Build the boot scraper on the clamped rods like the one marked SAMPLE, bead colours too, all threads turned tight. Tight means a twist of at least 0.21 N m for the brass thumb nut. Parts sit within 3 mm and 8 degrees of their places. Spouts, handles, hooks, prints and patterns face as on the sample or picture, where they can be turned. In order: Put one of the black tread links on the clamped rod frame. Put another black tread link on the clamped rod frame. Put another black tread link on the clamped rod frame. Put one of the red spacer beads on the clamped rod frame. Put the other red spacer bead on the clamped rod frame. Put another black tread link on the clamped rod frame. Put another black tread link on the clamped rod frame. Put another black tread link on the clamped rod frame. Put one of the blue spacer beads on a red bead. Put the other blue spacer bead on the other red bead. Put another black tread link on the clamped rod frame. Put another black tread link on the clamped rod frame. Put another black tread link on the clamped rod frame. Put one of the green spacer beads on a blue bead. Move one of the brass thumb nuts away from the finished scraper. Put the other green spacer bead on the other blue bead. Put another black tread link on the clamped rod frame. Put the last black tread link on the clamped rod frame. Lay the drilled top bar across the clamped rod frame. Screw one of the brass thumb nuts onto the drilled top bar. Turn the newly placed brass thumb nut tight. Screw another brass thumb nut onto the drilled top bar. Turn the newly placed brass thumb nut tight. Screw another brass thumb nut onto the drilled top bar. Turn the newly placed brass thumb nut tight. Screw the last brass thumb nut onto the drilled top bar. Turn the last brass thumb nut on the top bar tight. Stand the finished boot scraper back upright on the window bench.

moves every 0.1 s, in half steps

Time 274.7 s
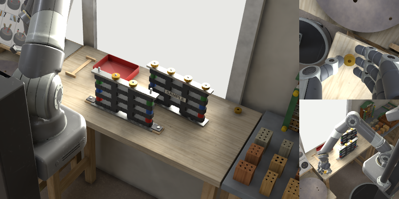C539 R411772606500600501516499599025t500476675i530522678m500524678r470522678e447626555

R509388496500470500500
R526390491500460500500
R549400482497452500500
R573418474497448500500
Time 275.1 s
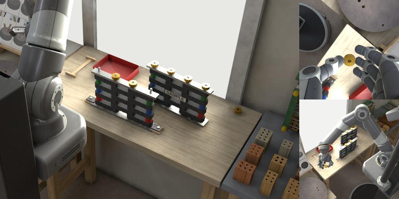C539 R416749604500600501487499599025t500476675i530521678m500524678r470522678e455613541

R592440467499448498500e560462434
R602456463499450498500e559470432
R606462462497454500500
R605464460497466500500
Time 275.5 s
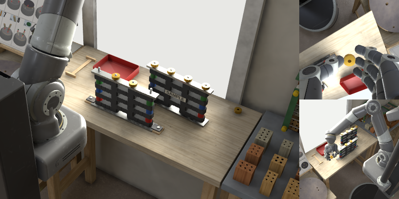C539 R438737596500600501450499587025t500476675i530521678m500524678r470522678e467605525

R605464460498482501500
R603468462
R597472464499498498500
R580482471
